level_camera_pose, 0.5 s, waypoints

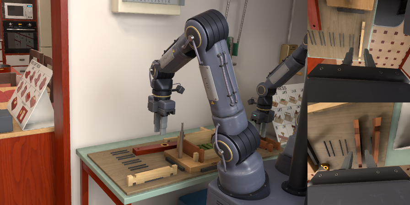R 530 533 1507, 0 100 0, 85 0 53, 33. L 42 408 1159, 1 100 1, 53 0 -85, 29. Base. Camera 1402, 1 25 97, 100 -5 0
R632633627500600500585500553033 L510602540501600501553500415029 B500500500

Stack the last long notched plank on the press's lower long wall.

L504631532500600500553500415032
